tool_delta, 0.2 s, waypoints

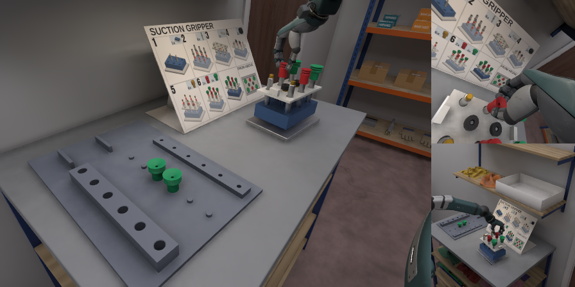R 210 186 736, 1 100 -2, -44 2 90, 18, tips 16 28 124, 24 61 125, 6 62 125. Base. Camera 365, 3 54 84, 100 -5 0

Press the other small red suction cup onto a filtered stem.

R500500499500500500485t503525491i498488496m500487494 B500500500
